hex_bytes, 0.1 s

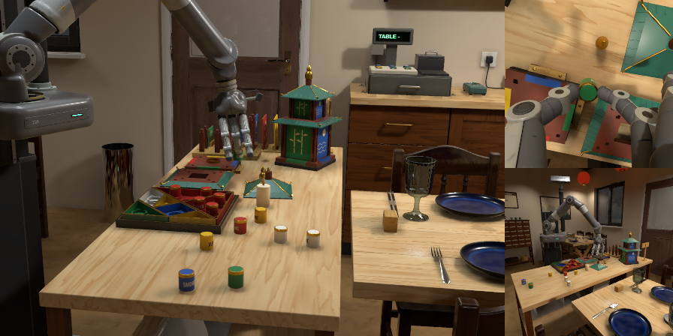R -39 414 1841, 18 98 2, 8 1 -100, 24, tips 0 -26 175, 30 108 170, 0 22 177, -30 105 171. Base. Camera 515, 0 25 97, 100 -2 0

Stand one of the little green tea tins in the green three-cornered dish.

7648FB7E481080577EF088008008008007EF8108008008008007E2807800800800
